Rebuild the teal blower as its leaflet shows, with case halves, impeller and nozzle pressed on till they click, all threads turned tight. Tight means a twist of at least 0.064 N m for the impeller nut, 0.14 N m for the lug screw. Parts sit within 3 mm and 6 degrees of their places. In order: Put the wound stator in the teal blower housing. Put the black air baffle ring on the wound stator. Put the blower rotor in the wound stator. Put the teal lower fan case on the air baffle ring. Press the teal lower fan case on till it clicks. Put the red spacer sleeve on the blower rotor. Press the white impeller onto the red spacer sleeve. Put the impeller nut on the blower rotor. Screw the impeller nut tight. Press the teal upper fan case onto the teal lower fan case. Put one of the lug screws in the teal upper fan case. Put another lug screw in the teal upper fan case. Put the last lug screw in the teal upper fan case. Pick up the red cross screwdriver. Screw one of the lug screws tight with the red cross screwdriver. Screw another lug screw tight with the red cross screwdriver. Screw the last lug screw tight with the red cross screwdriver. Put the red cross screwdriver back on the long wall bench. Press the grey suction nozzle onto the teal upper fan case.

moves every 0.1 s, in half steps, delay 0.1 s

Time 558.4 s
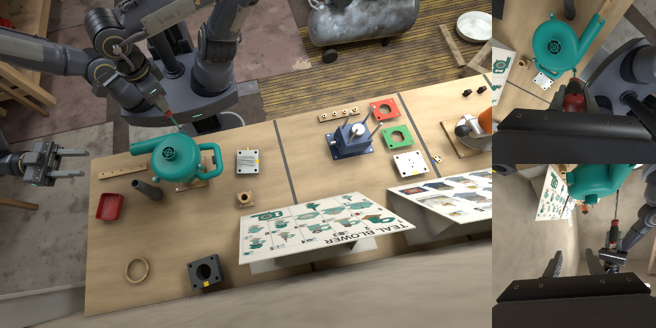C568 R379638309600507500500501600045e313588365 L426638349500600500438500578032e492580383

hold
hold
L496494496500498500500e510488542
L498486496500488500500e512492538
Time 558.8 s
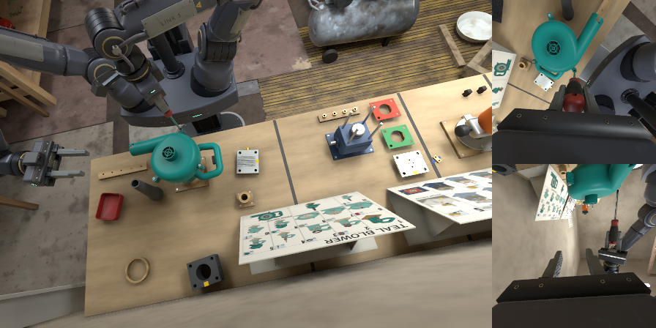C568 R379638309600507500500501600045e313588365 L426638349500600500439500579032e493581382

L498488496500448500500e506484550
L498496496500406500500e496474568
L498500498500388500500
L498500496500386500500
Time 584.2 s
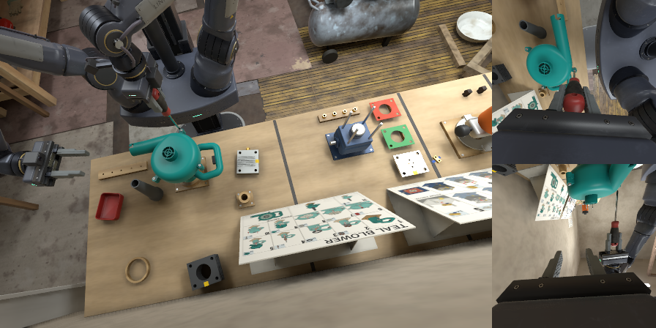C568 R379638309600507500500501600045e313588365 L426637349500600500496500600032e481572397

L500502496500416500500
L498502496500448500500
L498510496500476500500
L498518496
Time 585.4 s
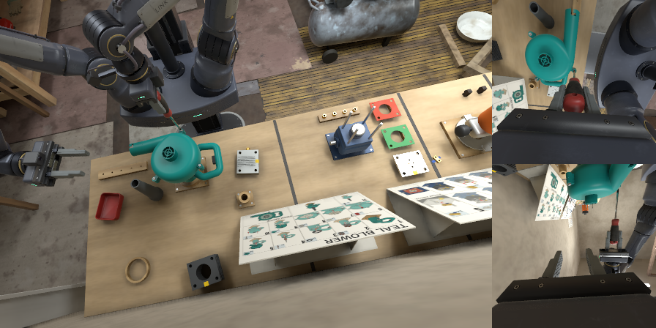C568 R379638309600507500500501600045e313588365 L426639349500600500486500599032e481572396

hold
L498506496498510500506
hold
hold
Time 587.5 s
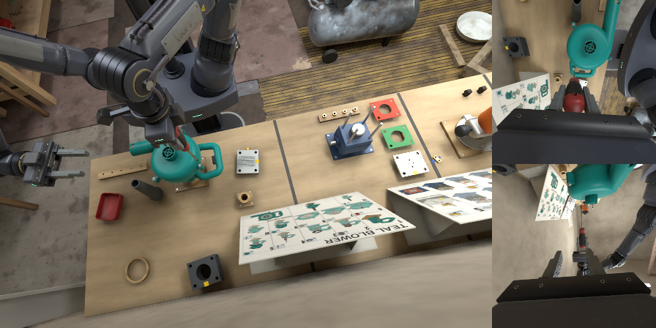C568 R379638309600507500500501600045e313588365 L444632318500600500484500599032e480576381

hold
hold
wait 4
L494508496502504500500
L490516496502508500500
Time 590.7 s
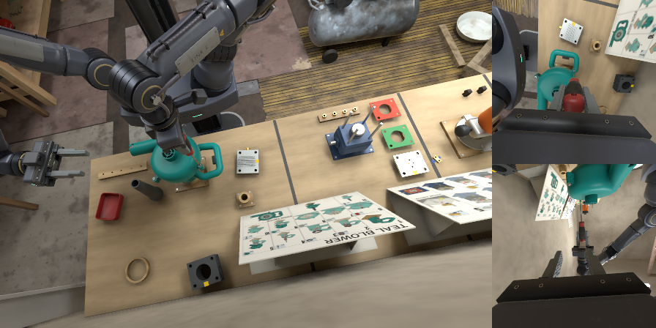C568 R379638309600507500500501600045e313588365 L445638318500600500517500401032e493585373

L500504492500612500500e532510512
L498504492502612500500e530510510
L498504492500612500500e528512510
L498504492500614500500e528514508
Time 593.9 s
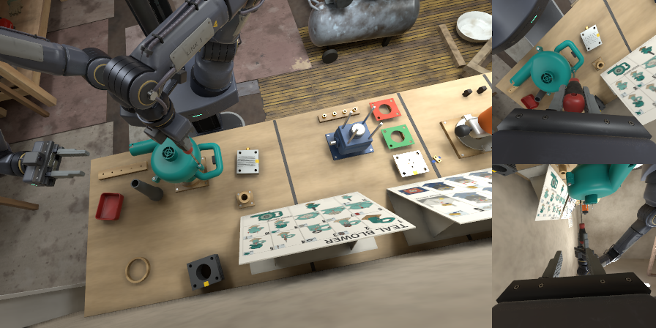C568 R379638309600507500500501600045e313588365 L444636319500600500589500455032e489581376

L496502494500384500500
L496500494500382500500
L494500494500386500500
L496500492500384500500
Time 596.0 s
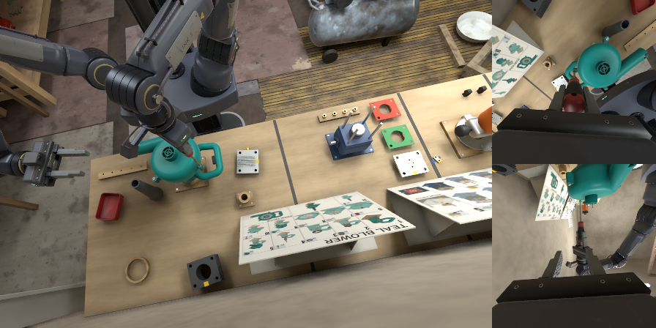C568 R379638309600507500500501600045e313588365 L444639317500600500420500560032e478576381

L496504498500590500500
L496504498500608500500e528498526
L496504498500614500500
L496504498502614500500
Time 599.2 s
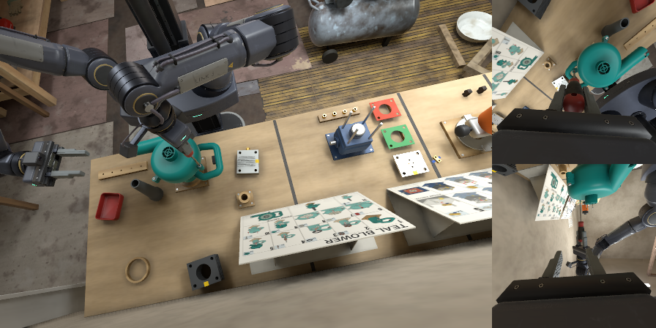C568 R379638309600507500500501600045e313588365 L444639317500600500422500562032e502602359

hold
L498494494502496500500
L500486496500488500500
L500488496500448500500
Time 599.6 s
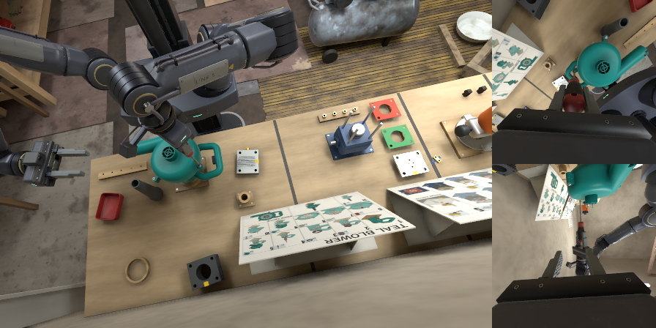C568 R379638309600507500500501600045e313588365 L444638317500600500421500561032e502603358

L500496496500406500500
L500500496500386500500e504454556
L500500496500384500500
L500500496500382500500
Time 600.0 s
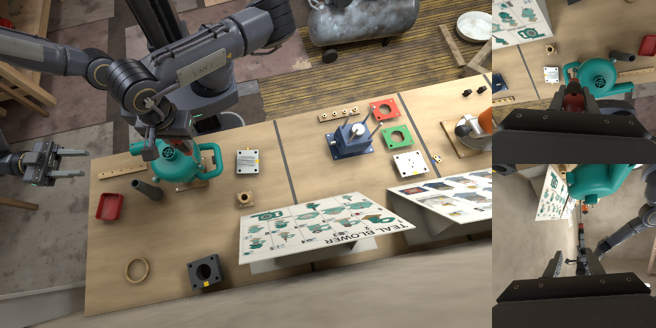C568 R379638309600507500500501600045e313588365 L445637317500600500400500497032e500597363

L500500498500386500500
L500500500500386500500e500460556
L500500498500382500500
L498500498500382500500
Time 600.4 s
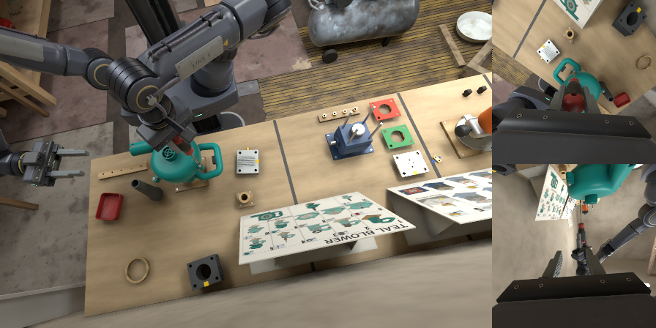C568 R379638309600507500500501600045e313588365 L445637318500600500438500421032e497590368

L498500498500382500500
L498500500500382500500
L498500498500382500500e494470554
L496502498500382500500
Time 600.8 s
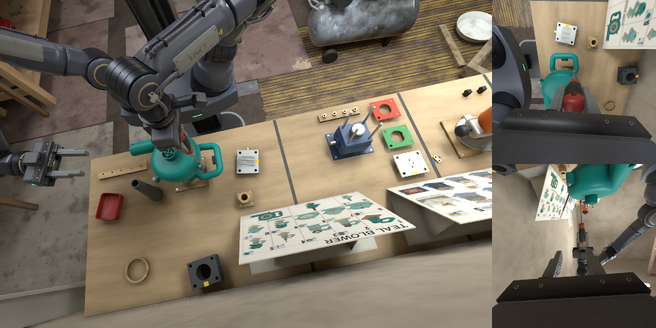C568 R379638309600507500500501600045e313588365 L445637319500600500522500402032e493585373

L494500496500384500500
L494500496500384500500
L494500496500382500500
L494500496500384500500
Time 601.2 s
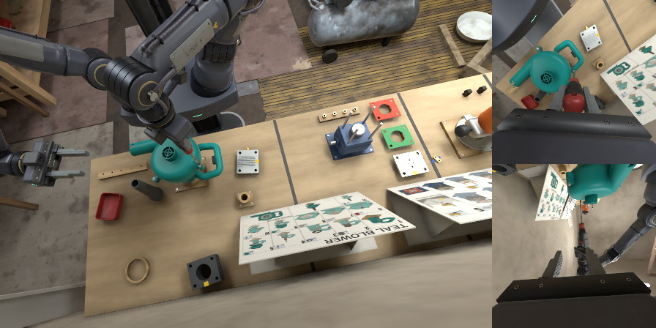C568 R379638309600507500500501600045e313588365 L444637319500600500589500455032e489582376

L496500494500386500500e498478544
L496500494500382500500
L496502494500382500500
L496502492500382500500
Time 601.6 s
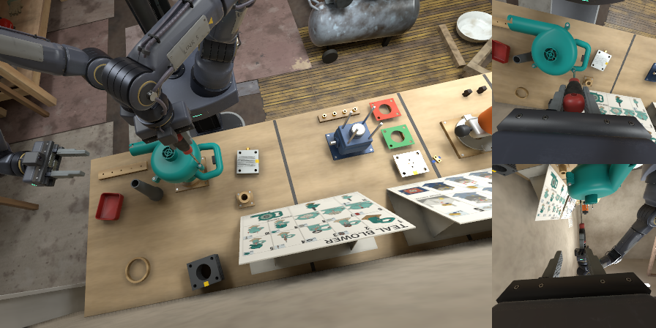C568 R379638309600507500500501600045e313588365 L444637318500600500592500539032e486579378

L496500492500382500500
L498500492500382500500
L498502492500384500500e502486540
L498502492500382500500e502486538
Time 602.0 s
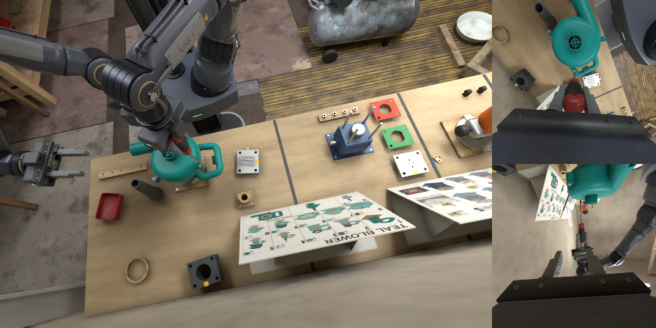C568 R379638309600507500500501600045e313588365 L444637318500600500528500596032e482577380

L498502494500384498500e500484540
L500500494500384498500
L502500494500390500500
L502500494500416500500
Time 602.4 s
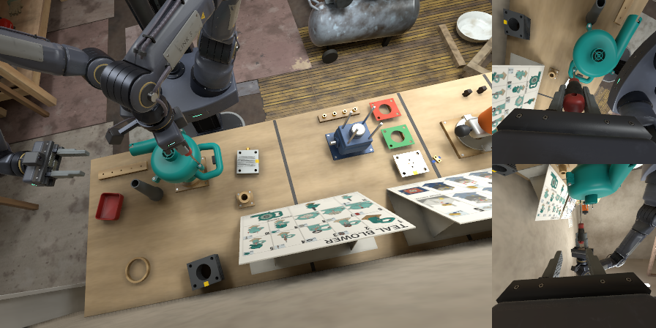C568 R379638309600507500500501600045e313588365 L444637317500600500444500583032e479576380

L500502496500450500500
L498512496500476500500
L498518496
L498514496
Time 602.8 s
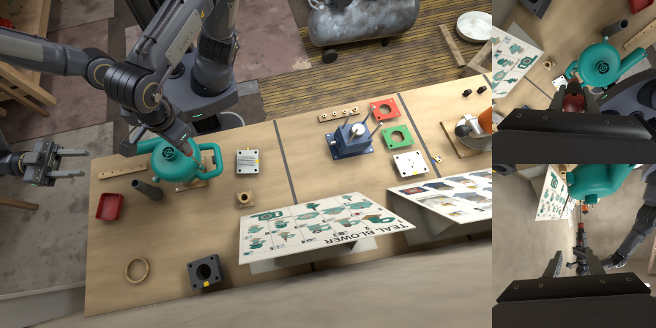C568 R379638309600507500500501600045e313588365 L444638317500600500420500560032e478576381

L498506496
hold
hold
L496504496500546500500
L496504498500594500500
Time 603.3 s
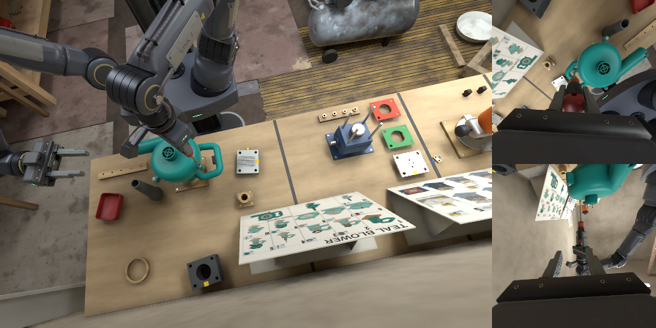C568 R379638309600507500500501600045e313588365 L444639317500600500422500563032e478576381

L496504498500612500500
L496504498500610500500
L496504498502614500500
L496504500500614498500e528500526
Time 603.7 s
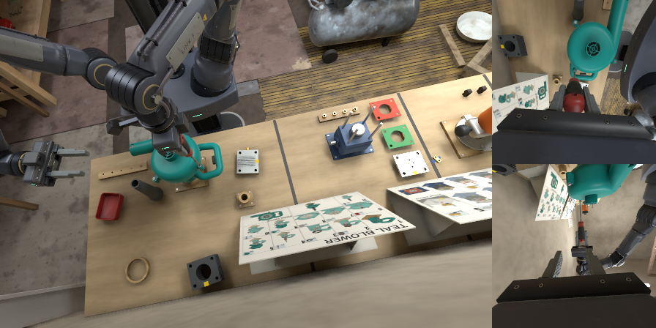C568 R379638309600507500500501600045e313588365 L444639317500600500493500600032e480576380

L498504500500612500500
L500504500502614500500
L500504500502614500500
L500504500500614498500
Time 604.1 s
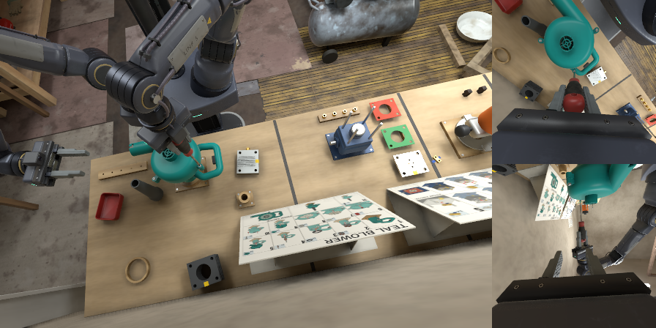C568 R379638309600507500500501600045e313588365 L444639318500600500570500572032e484578379

L500504500502614498500
L502504498502614498500
L502504498502612498500e528500524
L502504496502612500500
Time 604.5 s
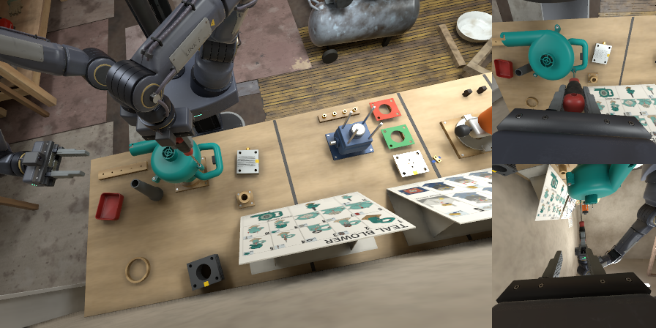C568 R379638309600507500500501600045e313588365 L444639319500600500600500495032e487580378

L502504496502612500500
L502504496502612498500
L502504496500612498500
L502504494500610500500e528504520
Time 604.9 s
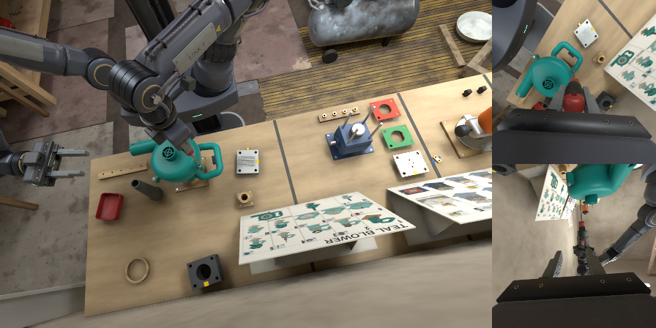C568 R379638309600507500500501600045e313588365 L445639319500600500563500422032e490583376

L502504494502612498500
L502504492502610498500
L500504492502612498500
L500504492500610500500e528508512
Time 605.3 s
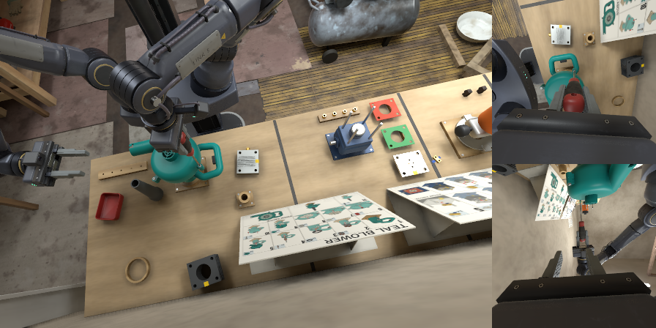C568 R379638309600507500500501600045e313588365 L445639318500600500484500401032e494587372

L500504492500612500500e532512510
L498504492500612500500
L498504492500614498500
L496504492500612500500
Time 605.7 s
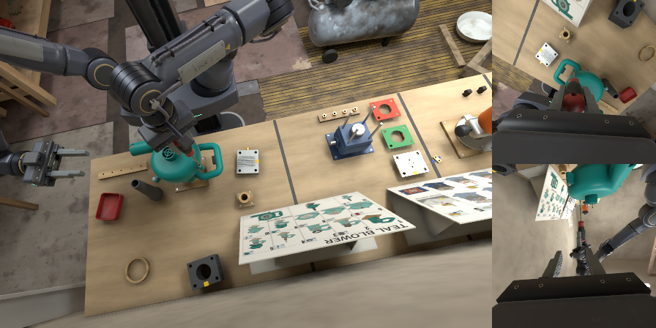C568 R379638309600507500500501600045e313588365 L445639317500600500416500446032e498592367

L496504494500612500500e528518502
L496504494500612500500
L496504494502610500500
L496504494502604500500
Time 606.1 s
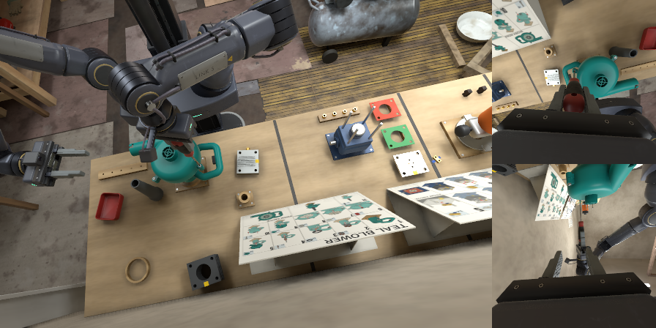C568 R379638309600507500500501600045e313588365 L444639317500600500404500527032e501598362

L498504496500566500500
hold
hold
L498504494
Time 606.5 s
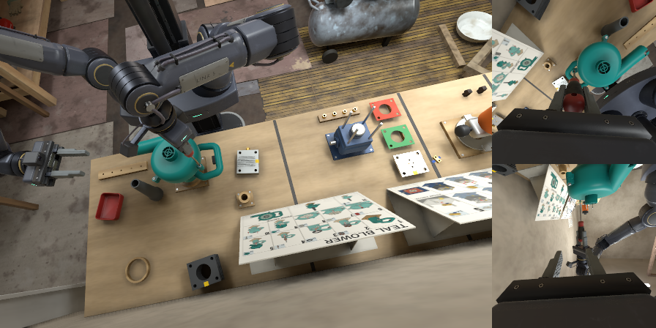C568 R379638309600507500500501600045e313588365 L444639317500600499422500562032e502602359

L498502494
L498494494
L498486496500488500500e510484526
L500488496500448498500e508472536
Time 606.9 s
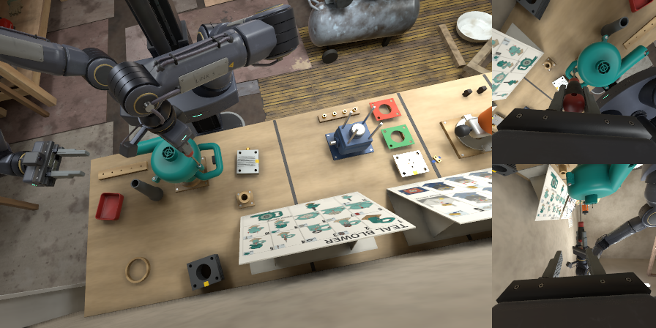C568 R379638309600507500500501600045e313588365 L444638317500600500421500561032e502602359

L500496496500406500500e506458550
L500500496500386500500
L502500496500384500500
L500500496500384500500
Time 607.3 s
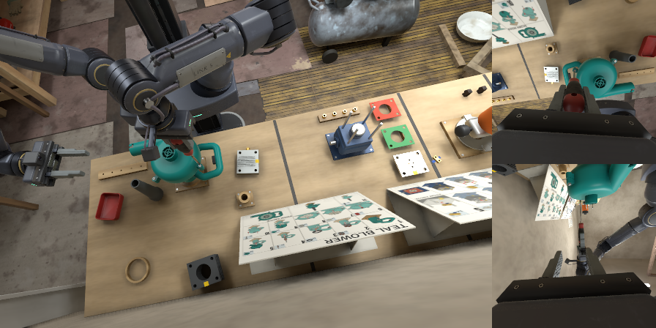C568 R379638309600507500500501600045e313588365 L445637317501600500400501498032e500597363

L500500498500382500500e502458558
L500500498500384500500
L500500498500384500500
L498500500500384500500
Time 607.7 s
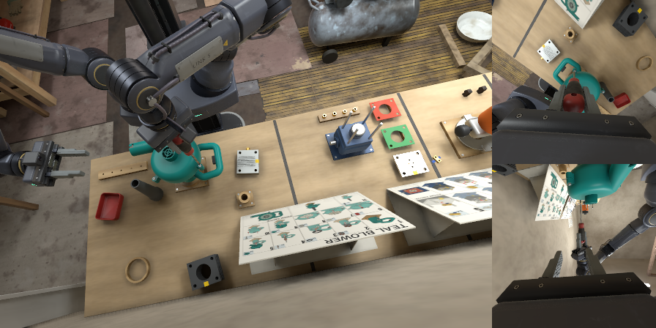C568 R379638309600507500500501600045e313587365 L445637318501600500438501421032e497590368

L498500500500382500500e496464558
L496500498500382500500
L496502498500382500500
L496500498500384500500
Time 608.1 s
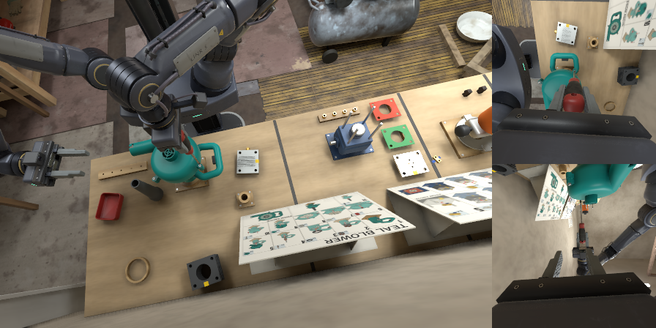C568 R379638309600507500500501600045e313588365 L445637318500600501522500402032e493585373

L496500496500384500500
L494500496500384500500e494476548
L494500496500384500500
L496500494500382500500
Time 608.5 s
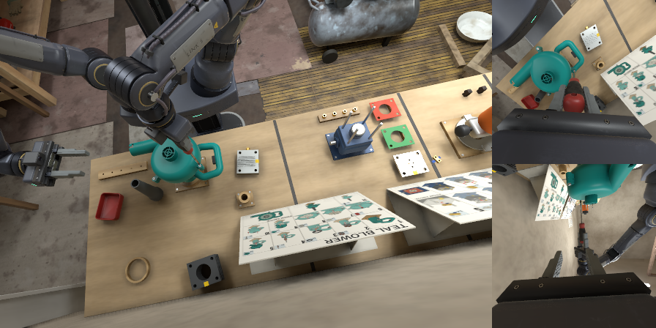C568 R379638309600507500500501600045e313588365 L444637319500600500589500454032e489582376

L494500494500384500500
L494502494500386500500
L496502494500384500500
L496500494500384500500
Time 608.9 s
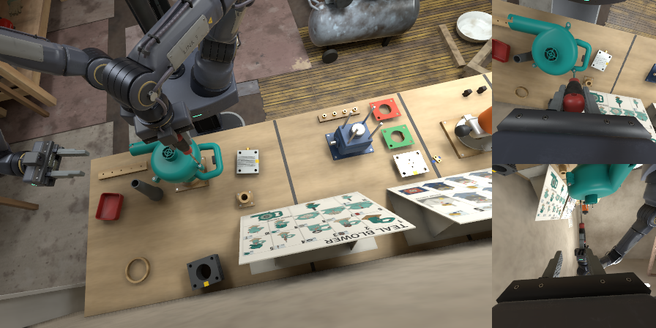C568 R379638309600507500500501600045e313588365 L444637318500600500592500540032e485579378

L496500492500384500500e500484538
L498500492500382500500
L500502492500386500500
L498502492500384500500
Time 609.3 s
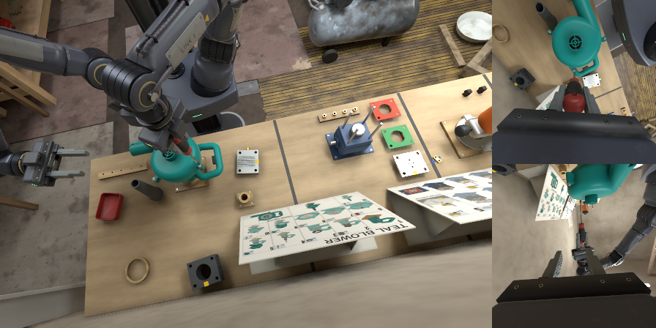C568 R379638309600507500500501600045e313588365 L444637318500600500529500596032e482578379

L498502494500382500500
L500500494500384498500
L502500494500390498500
L502500494500416500500
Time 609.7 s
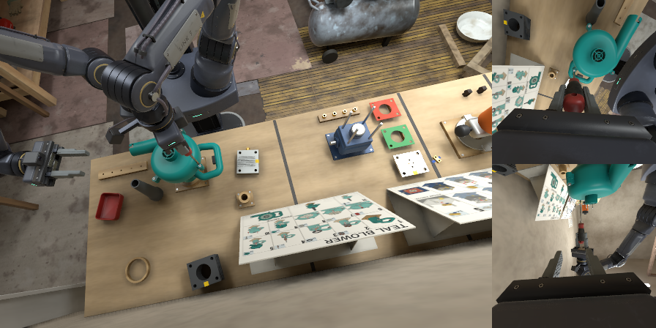C568 R379638309600507500500501600045e313588365 L444637317500600500445500583032e479576381

L500502494500448500500
L498512496500476500500
L498520496500492500500
L498514496
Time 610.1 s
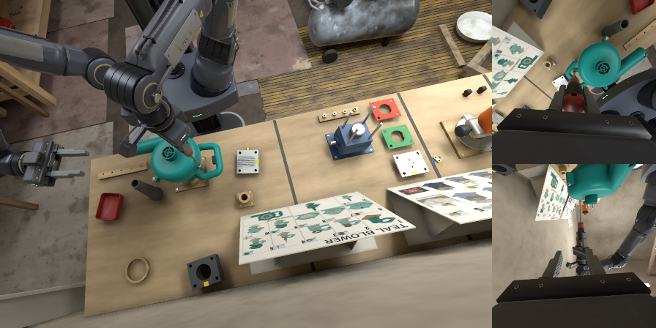C568 R379638309600507500500501600045e313588365 L444638317500600500420500560032e477575382

L498506496
hold
hold
L496504496500548500500e524496528
L496504496500594500500
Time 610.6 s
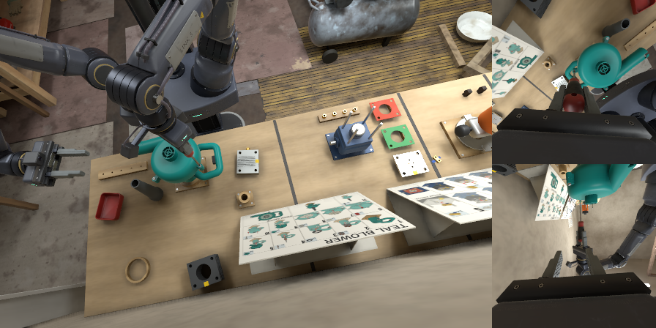C568 R379638309600507500500501600045e313588365 L444639317500600500422500563032e477575382

L496504498500612500500
L496504498500614500500
L496504500500616500500
L496504500502614500500
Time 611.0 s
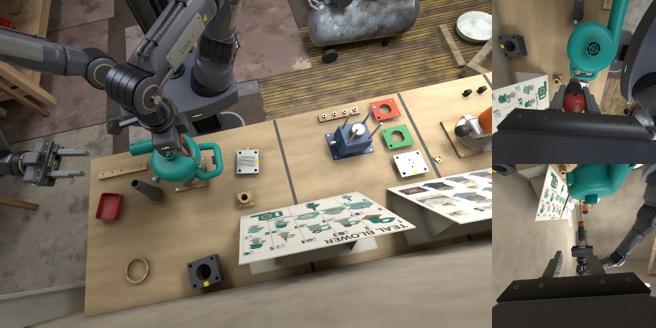C568 R379638309600507500500501600045e313588365 L444639317500600500492500600032e480577380

L498504500502616500500
L498504500502614500500
L500504500500610500500e528500528
L500504500500612498500
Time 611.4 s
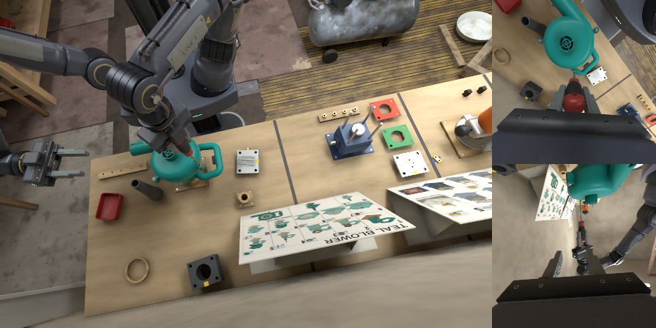C568 R379638309600507500500501600045e313588365 L443639318500600500570500571032e483578379

L500504498502612498500
L502504498502610498500
L502504498502610500500
L502504498502612500500e528500524
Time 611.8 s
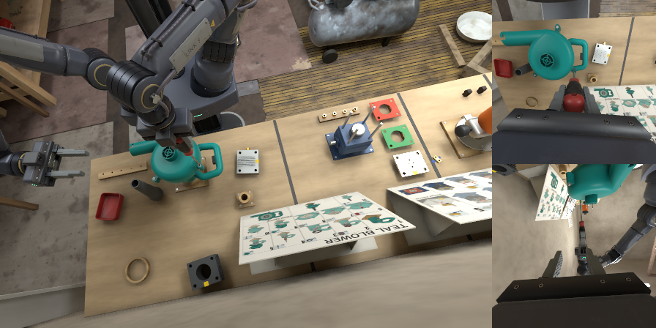C568 R379638309600507500500501600045e313588365 L444639319500600500600500495032e487580378

L502504496502612498500
L502504496502612498500
L502504496500610498500
L502504494500612498500
